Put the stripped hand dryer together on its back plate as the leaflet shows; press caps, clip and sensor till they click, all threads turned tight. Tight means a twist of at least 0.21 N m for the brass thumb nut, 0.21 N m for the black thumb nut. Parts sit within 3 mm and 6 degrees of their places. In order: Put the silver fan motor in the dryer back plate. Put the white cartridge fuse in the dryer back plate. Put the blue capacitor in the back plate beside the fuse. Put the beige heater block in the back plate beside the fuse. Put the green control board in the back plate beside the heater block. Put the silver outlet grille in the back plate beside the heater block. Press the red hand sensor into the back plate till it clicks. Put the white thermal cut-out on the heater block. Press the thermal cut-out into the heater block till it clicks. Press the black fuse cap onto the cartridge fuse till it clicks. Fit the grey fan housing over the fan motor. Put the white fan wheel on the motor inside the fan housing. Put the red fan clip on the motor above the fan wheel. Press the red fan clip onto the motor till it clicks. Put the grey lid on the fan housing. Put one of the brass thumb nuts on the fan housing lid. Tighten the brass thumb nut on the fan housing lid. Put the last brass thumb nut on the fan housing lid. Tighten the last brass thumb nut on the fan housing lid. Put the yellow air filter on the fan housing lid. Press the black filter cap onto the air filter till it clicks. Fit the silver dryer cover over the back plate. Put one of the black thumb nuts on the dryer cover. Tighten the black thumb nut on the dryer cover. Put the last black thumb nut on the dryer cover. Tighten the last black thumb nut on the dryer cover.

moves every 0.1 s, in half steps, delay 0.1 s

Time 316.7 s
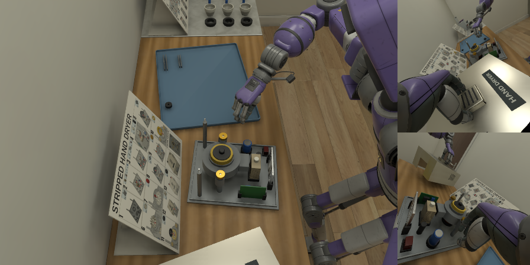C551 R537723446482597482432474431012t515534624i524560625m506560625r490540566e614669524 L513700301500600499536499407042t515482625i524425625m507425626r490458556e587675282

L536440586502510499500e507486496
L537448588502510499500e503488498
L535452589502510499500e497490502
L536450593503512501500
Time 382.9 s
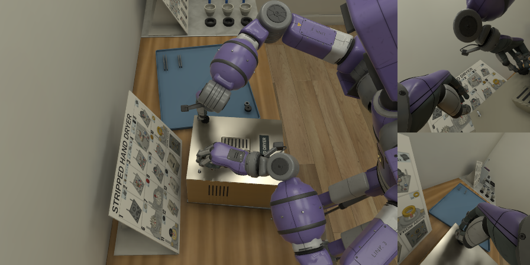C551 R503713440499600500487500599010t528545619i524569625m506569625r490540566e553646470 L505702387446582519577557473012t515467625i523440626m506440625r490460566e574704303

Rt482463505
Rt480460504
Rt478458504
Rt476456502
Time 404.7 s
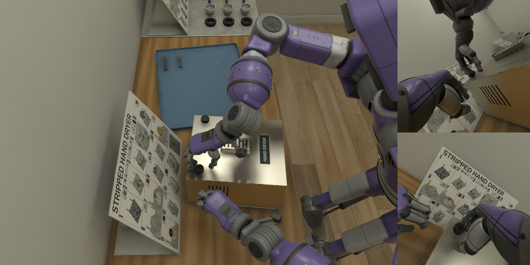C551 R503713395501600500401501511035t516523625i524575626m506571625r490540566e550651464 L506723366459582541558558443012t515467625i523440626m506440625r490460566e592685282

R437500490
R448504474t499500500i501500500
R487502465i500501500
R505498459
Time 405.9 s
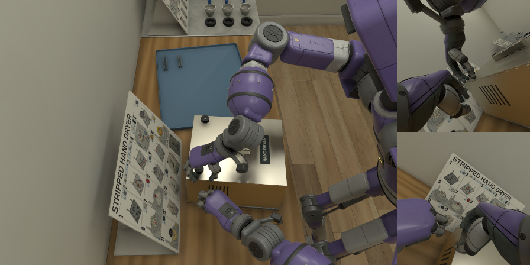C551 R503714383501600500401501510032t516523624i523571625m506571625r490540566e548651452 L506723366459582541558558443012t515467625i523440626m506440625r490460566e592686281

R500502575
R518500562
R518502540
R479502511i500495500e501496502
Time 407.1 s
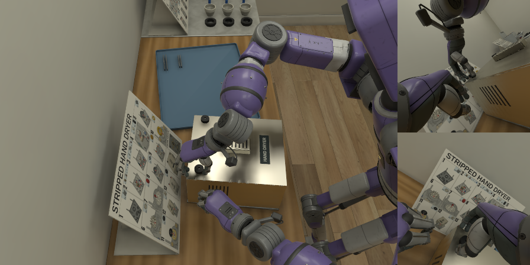C551 R496714386502600500401502510036t514520625i524571625m506571625r490540566e548653454 L506723366459582541558558443012t515467625i523440626m506440625r490460566e592686282

R533500496t500501500
R535500518e504490526
R516500537t498499500e507486538
R506500532e506492532
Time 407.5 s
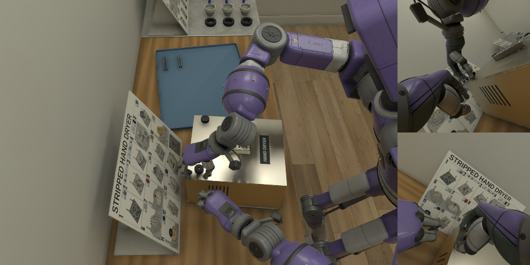C551 R499714386501600500401501511032t516524625i524571625m506571625r490540566e548652454 L506723366459582541558558443012t515467625i523440626m506440625r490460566e592686282

R501500513
hold
hold
hold
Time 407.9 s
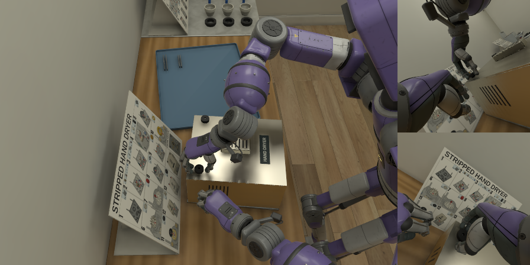C551 R499714390501600500401501511033t515523624i524571625m506571625r490540566e549651458 L506723366459582541558558443012t515467625i523440626m506440625r490460566e592685282

hold
R502498518
R499498532
R483498530
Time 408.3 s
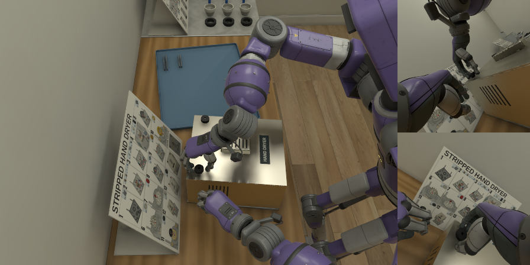C551 R500714392501600500401501511033t515523624i524571625m506571625r490540566e549651459 L506723366459582541558558443012t515467625i523440626m506440625r490460566e592685282

R471500514
R482500490
R502502470
R507500458
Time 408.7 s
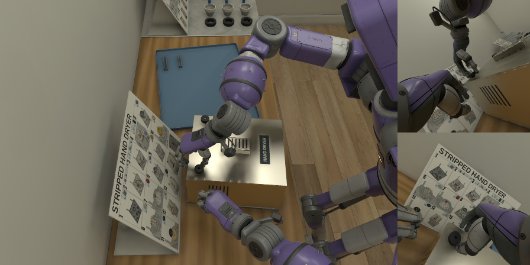C551 R496714394502600500401502511033t511522624i524571625m506571625r490540566e549652461 L506723366459582541558558443012t515467625i523440626m506440625r490460566e592685282

R497500454t506501500
R483500461t507504500e493502459
R482500471t506506500e500498467
R523500476e499494479
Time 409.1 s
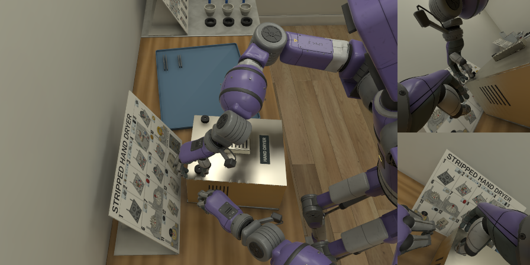C551 R495714386502600500401502511034t516522625i524571625m506571625r490540566e548653453 L506723366459582541558558443012t515467625i523440626m506440625r490460566e592685282

R563500479t499500500e502486496
R550498501e504490517
R512498530e503498531
R494504558e506502551
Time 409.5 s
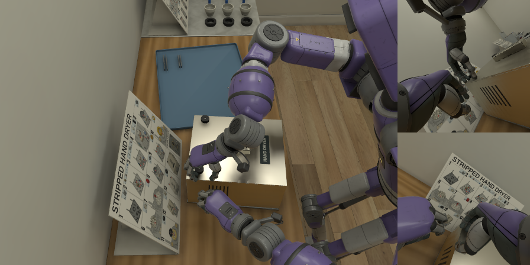C551 R503713384501600500401501510033t516523625i524571625m507571626r490540566e548651452 L506723366459582541558558443012t515467625i523440626m506440625r490460566e592685282

R502504574e512492564
R519502564e513492558
R520500542e509496537
R479504511502500499500i499494499
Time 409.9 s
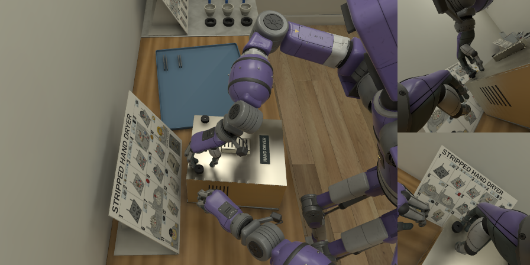C551 R504714396501600500401501511035t515523625i524575626m506571625r490540566e550650463 L506723366459582541558558443012t515467625i523440626m506440625r490460566e592685282

R437500490
R448500474i500499500
R487500465i500501500
R505498459
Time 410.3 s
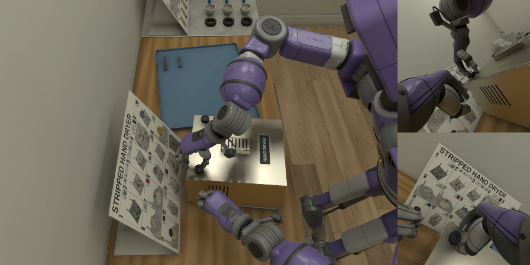C551 R496714394502600501401502511034t512521624i524570625m506571625r490540566e549652461 L505723366459582541558558443012t515467625i523440626m506440625r490460566e592686282

R497500454t505502500
R481500462t506504500e495500458
R480500472t505506499
R521500477
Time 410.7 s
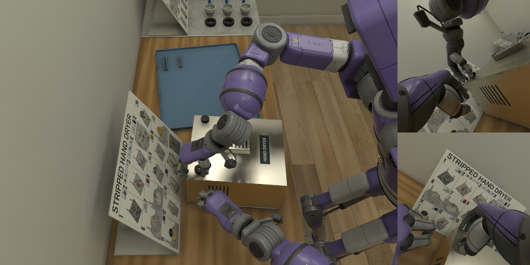C551 R495714386501600501401501511034t516522625i524571625m506571625r490540566e548653453 L506723366459582541558558443012t515467625i523440626m506440625r490460566e592686282

R564502478t499500500
R552500500
R510498531
R494500558e508492550
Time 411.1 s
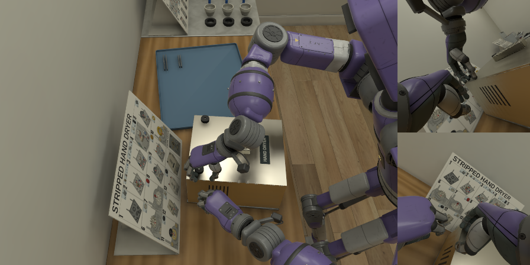C551 R503714384501600500401501510033t515523624i524571625m507571626r490540566e548652452 L506723366459582541558558443012t515467625i523440626m506440625r490460566e592686282

R503502572e513490565
R520502561e513492558
R518502540i499496500
R479500511i499494500
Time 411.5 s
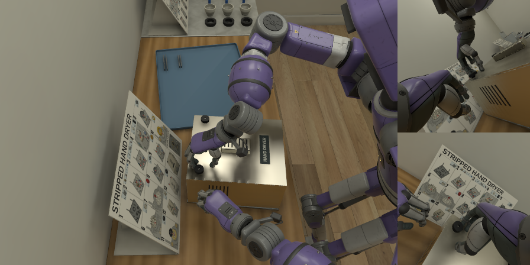C551 R504714396501600500401501511035t515523624i524575626m506571625r490540566e550650463 L506723366459582541558558443012t515467625i523440626m506440625r490460566e592685282

R438500492
R449500476i500499500
R485500465i500501500
R504500457e494498461
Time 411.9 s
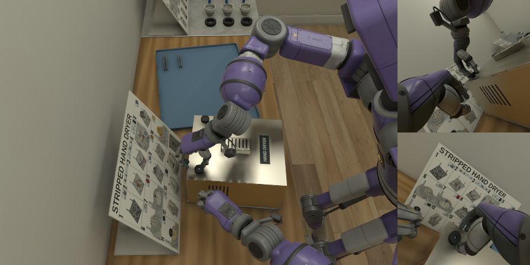C551 R496714394502600501401502511033t512522624i523570626m506571625r490540566e549652461 L505723366459582541558558443012t515467625i523440626m506440625r490460566e592686282

R499500453t505501500e494498457
R483500461t507504500
R477500474t506506500
R504502488t502503500
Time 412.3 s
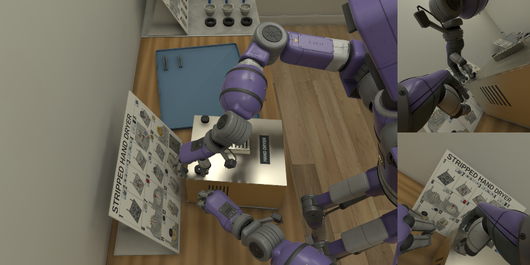C551 R495714386502600501401501511034t516522625i523571626m506571625r490540566e548652453 L506723366459582541558558443012t515467625i523440626m506440625r490460566e592685282

R534498497t499501500
R535498518t498499500
R521500537
R508502531
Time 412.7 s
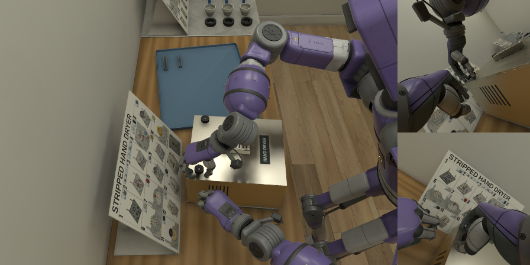C551 R499714387501600501401501511033t515523625i523571626m506571625r490540566e548652454 L506723366459582541558558443012t515467625i523440626m506440625r490460566e592685282

hold
hold
hold
hold
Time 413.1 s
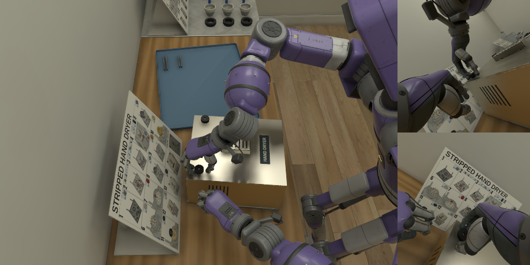C551 R500714390501600501401501511033t515523625i523571626m506571625r490540566e549652458 L506723366459582541558558443012t515467625i523440626m506440625r490460566e592685282

hold
R498500501500490500500e504492510
R498500501500480500500
R498500501500476500500
R500500500500478500500t500503500i500496500m500497500
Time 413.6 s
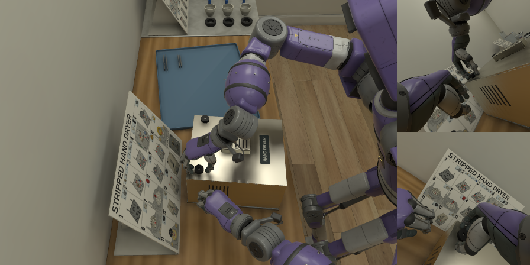C551 R500714390501600501400501504033t515523625i523571626m506571625r490540566e549651459 L506723366459582541558558443012t515467625i523440626m506440625r490460566e592685282

R500500500500486500500t500509500i500491500m500491500
Rt500504499i500497499m500498499
Rt501515496i499492498m500493498r500500498
Rt503527490i498487495m500488494r500500497
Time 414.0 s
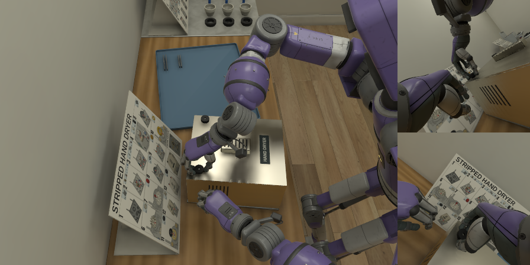C551 R500714390501600501400501493023t515528625i524565626m506566626r490540566e549651462 L506723366459582541558558443012t515467625i523440626m506440625r490460566e592685282

Rt504534485i498483494m499483493r500500497
R500498500500502500500r500500497
R500498500500512500500r500500497
R498498501500528500500t503532486i498484494m500483493r500500497
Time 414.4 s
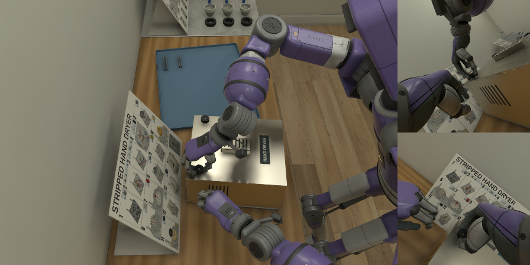C551 R500714390501600501400501494018t516531623i524563625m505565625r490541562e549652462 L506723366459582541558558443012t515467625i523440626m506440625r490460566e592685282

R498498501500548500500r500500497
R500498500500562500500e493496445
R499498498500568500500r500501497
R500498500500566500500
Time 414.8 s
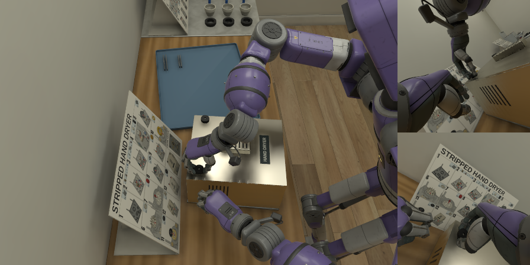C551 R500714390501600500403501524018t515531624i525563624m506565625r490541559e548651455 L506723366459582541558558443012t515467625i523440626m506440625r490460566e592685282

R500498500500556500500
R500498500500540500500r500501499
R500498500501522502500
hold
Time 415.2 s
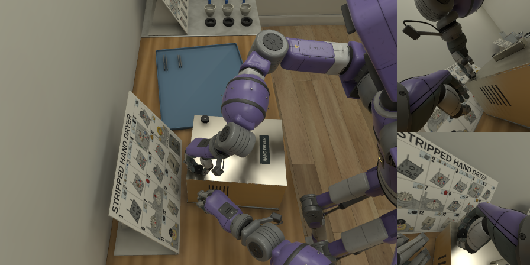C551 R500714390501600499419502559018t515531624i525563624m506565625r490542556e547653445 L506723366459582541558558443012t515467625i523440626m506440625r490460566e592686282

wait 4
R500496500
hold
hold
R500496500500514500500e500496486
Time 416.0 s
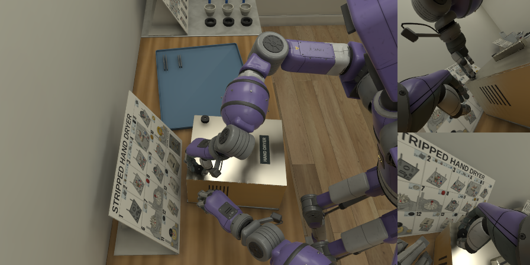C551 R500714390501600500421501562018t515531624i525563624m506565625r490542556e547653443 L506723366459582541558558443012t515467625i523440626m506440625r490460566e592686282

R500496500500528500500
R500496500500546500500
R500496500500558500500e500530448
R500496500500566500500
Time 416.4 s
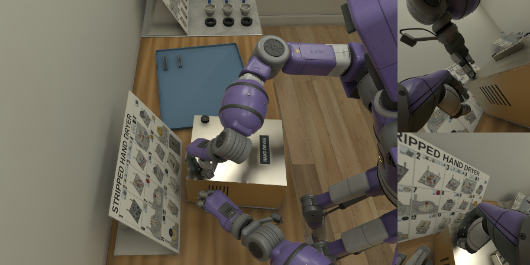C551 R500714390501600500433501574018t515531624i525563624m506565625r490542556e548654439 L506723366459582541558558443012t515467625i523440626m506440625r490460566e592685282

R500496500500562500500
R502496499500550500500t505532486r500501500
R502496499500538500500
R503496501500522500500
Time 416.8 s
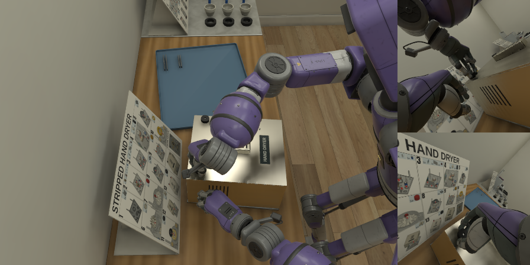C551 R499714390501600499470501595018t515531624i525563624m506565625r490543556e549660428 L506723366459582541558558443012t515467625i523440626m506440625r490460566e592686282

hold
hold
hold
R502496499500504500500
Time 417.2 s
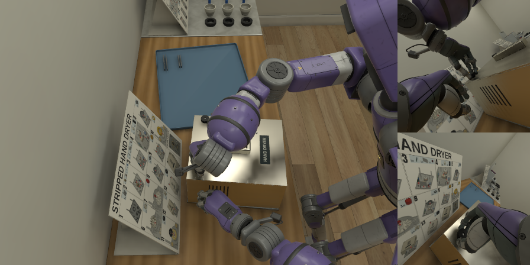C551 R499714390501600499480501598018t516531624i525563624m506565625r490543556e549661425 L506723366459582541558558443012t515467625i523440626m506440625r490460566e592686282

R500496500500510500500
R500496500500518500500
R502496499500522500500
R502496499500526500500
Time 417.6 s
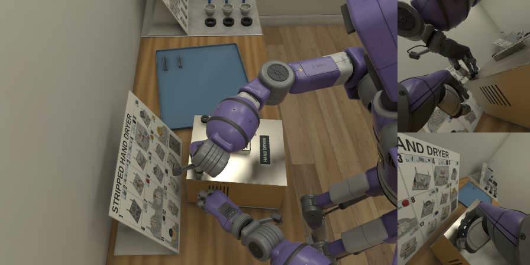C551 R499714390501600499487501599018t516531624i525563624m506565625r490543556e550662422 L506723366459582541558558443012t515467625i523440626m506440625r490460566e592686282

R502496499500526500500e513498461
R502496499500520500500
R502496499501514502500
R502496499500508500500
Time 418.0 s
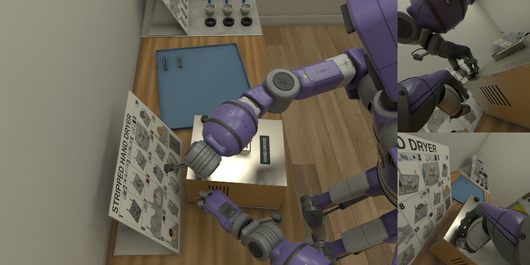C551 R499714390501600499504501600018t516531624i525563625m506565625r490543556e553662416 L506723366459582541558558443012t515467625i523440626m506440625r490460566e592686282

hold
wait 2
Rt502517494i498492497m500491496
Rt500501500i500499500m500499500
Rt500499500i500501500m500501500
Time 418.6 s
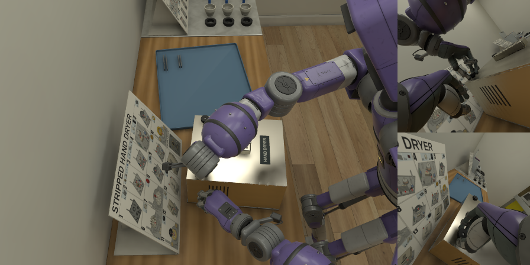C551 R499714390501600499507501600018t516531624i525563625m507565625r490543556e553663414 L506723366459582541558558443012t515467625i523440626m506440625r490460566e592686282

Rt500499500i500501500m500501500
Rt500499499i500501499m500502499
R500500500t500498500i500502500m500502500
Rt499493500i499506500m500505500r500498504
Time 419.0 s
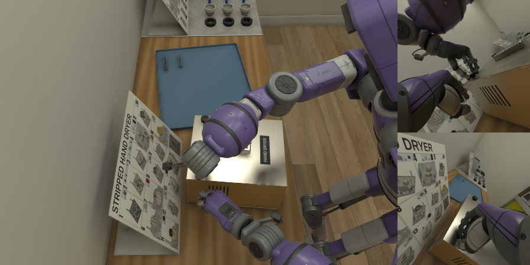C551 R500714390501600499507501600023t516529624i525566625m507568625r490543556e553663414 L506723366459582541558558443012t515467625i523440626m506440625r490460566e592686282

Rt499494500i499506500m500503500r500499505
Ri499503501r500499505
Rr500499505
Rr500499505
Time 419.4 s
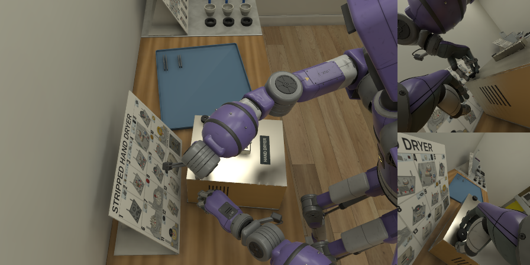C551 R499714390501600499507501600034t515523624i524572625m507571625r490542561e553663414 L506723366459582541558558443012t515467625i523440626m506440625r490460566e592686282

Rt500500501i500499500r500499504
R500500500500488500500
R500500500500466500500
R501500502500440500500
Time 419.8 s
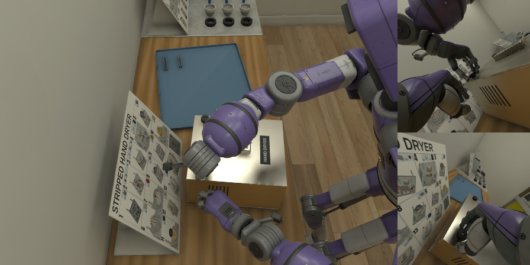C551 R500714390501600499504501600034t515522624i524571626m507571625r490540566e553662415 L506723366459582541558558443012t515467625i523440626m506440625r490460566e592686282

R501500502500416500500
R501498502500398500500
R502498499500390500500
R503500501499386498500e492490611
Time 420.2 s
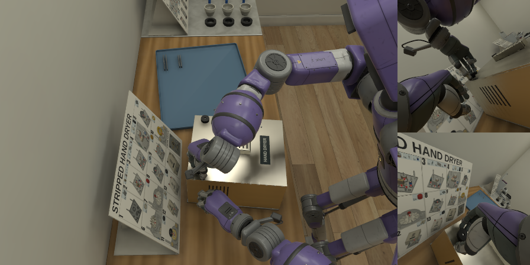C551 R499714390501600500452501588034t515522625i524571626m507571625r490540566e548657433 L506723366459582541558558443012t515467625i523440626m506440625r490460566e592686282

R503502501499386498500
R501500502497388499500
R500498500497388499500
R500500500499388498500e518510595
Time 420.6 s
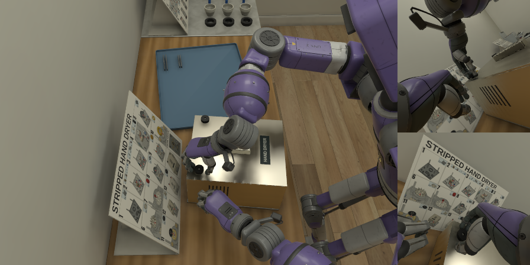C551 R500714390501600501403501526034t515523625i524571626m507571625r490540566e547656455 L506723366459582541558558443012t515467625i523440626m506440625r490460566e592686281

R500502500500388500500
R498500501498396501500
R498502501497418499500
R498500501497446499500t500506500i500494500m500495500e507512522
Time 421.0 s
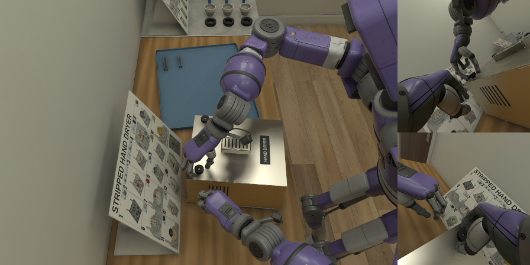C551 R500714390500600502413501450034t515523625i524571626m507571625r490540566e551659471 L506723366459582541558558443012t515467625i523440626m506440625r490460566e592685282

R497500499497474499500t500511500i500488500m500490500
Rt500505499i499497499m500498499
Rt501515496i499493498m499494498r500500498
Rt502527489i498488495m499489495r500500497
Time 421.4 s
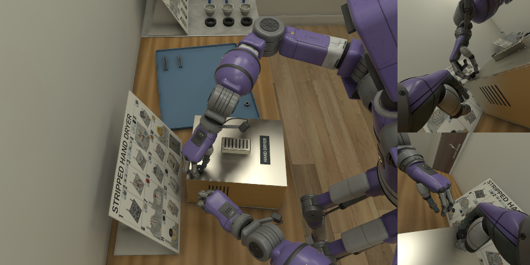C551 R500714390500600501428500430022t515528625i524564626m507565625r490540566e551661473 L506723366459582541558558443012t515467625i523440626m506440625r490460566e592686282

Rt504535484i498483493m499484493r500500497
R500500500500506500500t503534485i497484494r500500497
R499500498500518500500i497484494m499484493r500500497
R499500498502536499500r500500497
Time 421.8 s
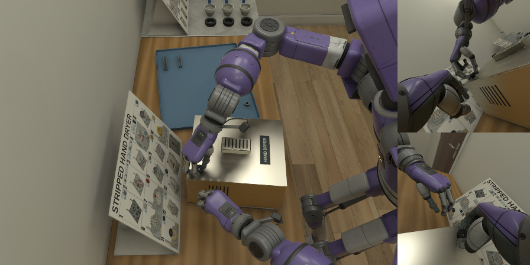C551 R500714390500600501427500432018t516531624i524563625m506565624r490540563e552661474 L506723366459582541558558443012t515467625i523440626m506440625r490460566e592686282

R498500501502554499500r500500497
R498500501500566500500r500501497e491480468
R498500501500568500500
R500500500500562500500
